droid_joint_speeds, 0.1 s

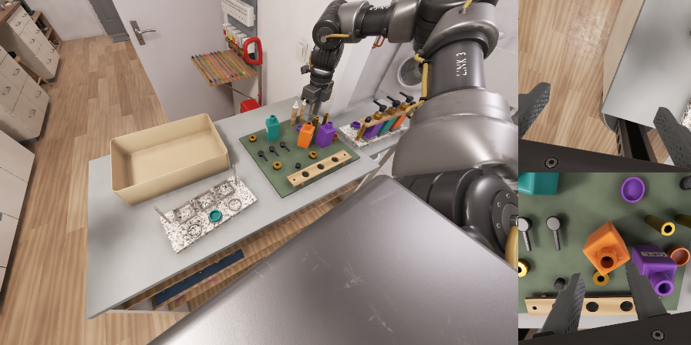R joints 123 57 -138 85 -72 19 -73, 504 -547 168, 0 1 -100, 12 -99 -1, 44. L joints 132 39 -131 101 -72 28 144, 523 357 268, 0 0 -100, 0 -100 0, 110. Torso joints 797. Base. Head -34 53. Camera 112 -42 605, 50 -34 -80, -56 -83 0

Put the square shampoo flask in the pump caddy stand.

[-0.03, -0.06, -0.02, -0.05, -0.04, 0.04, -0.01, 0.60, 0.00, 0.00, 0.00, 0.00, 0.00, 0.00, -0.01, 0.00, 0.000, 0.000, 0.000, 0.00, 0.00, 0.00]
